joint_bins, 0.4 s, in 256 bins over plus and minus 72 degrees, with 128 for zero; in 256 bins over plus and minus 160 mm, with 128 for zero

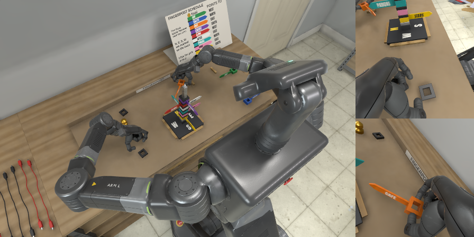R joints 60 38 -67 75 81 -51 -6, 566 -153 76, -13 16 -98, 80 60 -1, 16, tips 17 25 107, 17 67 108, 6 44 64, -10 41 57, -21 40 52. L joints 70 50 -91 84 117 -68 -44, 387 208 54, -47 4 -88, -21 96 16, 26, tips 16 -18 107, 16 -75 108, 6 -44 74, -10 -40 66, -21 -39 60. Torso joints 340. Base. Camera -76 328 1004, 43 -31 -85, -57 -82 1

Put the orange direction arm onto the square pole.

124 135 136 121 158 97 59 3 128 128 128 128 128 128 128 128 128 128 130 127 128 128 128 120 131 132 128 135 129 110 71 128 128 128 128 128 128 128 128 128 128 128 128 128 128 128 128 128 128 128
